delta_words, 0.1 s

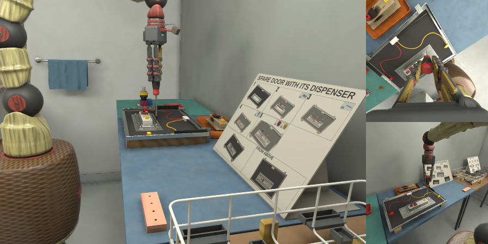R -100 92 1058, 0 100 0, -34 0 -94, 30. Camera 301, 1 25 97, 100 -2 0

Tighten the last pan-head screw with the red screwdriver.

R down 11 close 30
